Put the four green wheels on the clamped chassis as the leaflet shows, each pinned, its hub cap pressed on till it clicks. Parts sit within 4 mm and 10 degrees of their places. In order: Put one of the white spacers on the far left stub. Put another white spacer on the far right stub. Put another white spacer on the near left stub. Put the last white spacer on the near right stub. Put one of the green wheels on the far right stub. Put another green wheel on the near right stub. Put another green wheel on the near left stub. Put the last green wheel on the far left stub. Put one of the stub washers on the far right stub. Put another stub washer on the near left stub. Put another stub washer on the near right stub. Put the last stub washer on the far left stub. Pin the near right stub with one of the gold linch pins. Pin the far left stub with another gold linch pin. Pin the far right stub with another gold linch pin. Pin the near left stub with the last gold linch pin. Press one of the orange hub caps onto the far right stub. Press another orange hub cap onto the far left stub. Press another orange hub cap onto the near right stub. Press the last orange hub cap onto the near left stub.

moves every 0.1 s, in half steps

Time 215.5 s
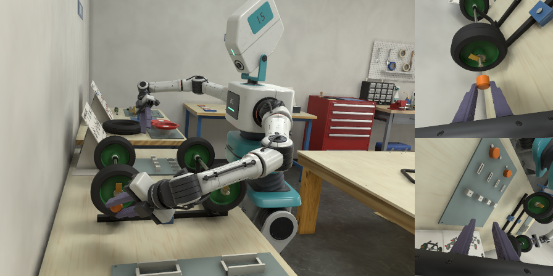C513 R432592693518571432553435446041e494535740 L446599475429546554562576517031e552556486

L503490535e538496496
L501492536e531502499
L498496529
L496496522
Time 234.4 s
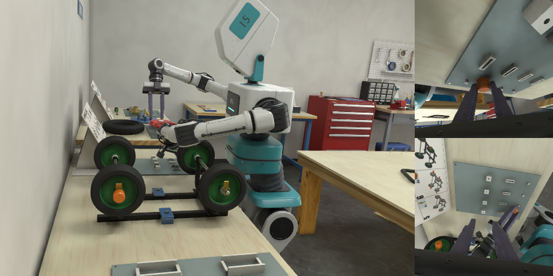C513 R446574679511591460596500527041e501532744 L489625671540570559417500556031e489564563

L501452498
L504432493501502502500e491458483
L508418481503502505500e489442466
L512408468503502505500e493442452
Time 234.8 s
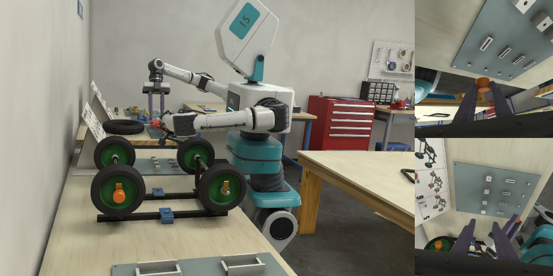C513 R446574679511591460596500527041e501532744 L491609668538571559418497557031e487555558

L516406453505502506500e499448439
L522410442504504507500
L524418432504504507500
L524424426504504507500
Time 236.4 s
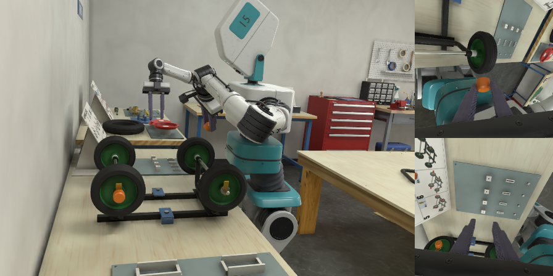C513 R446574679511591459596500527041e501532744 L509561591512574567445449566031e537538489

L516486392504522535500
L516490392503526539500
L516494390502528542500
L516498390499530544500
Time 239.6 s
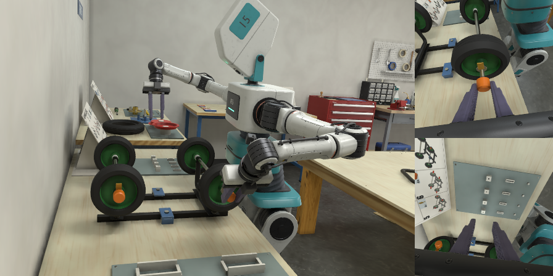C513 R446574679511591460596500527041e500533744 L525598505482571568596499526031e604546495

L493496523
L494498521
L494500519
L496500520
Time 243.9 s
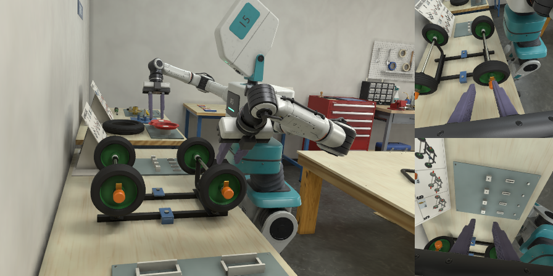C513 R446574679511591460596500527041e501533744 L520566495482571568596500526041e591543489

done
